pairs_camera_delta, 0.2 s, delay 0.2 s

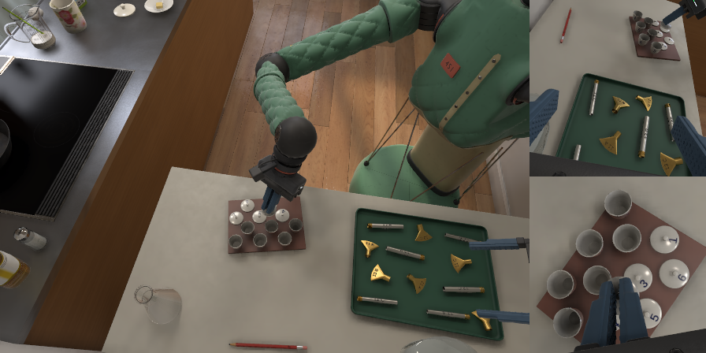R 9 75 817, -27 76 60, -76 -55 34, 6. L 393 185 596, -79 15 60, 17 -88 45, 110. Camera 1678, -3 -50 -86

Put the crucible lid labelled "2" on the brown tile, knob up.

R: position x=+54 y=-24 z=+26 rotation rx=+0.3 ry=+0.2 rz=-0.9 grip=-6 | L: position x=+0 y=+0 z=+0 rotation rx=-0.1 ry=+0.0 rz=+0.0
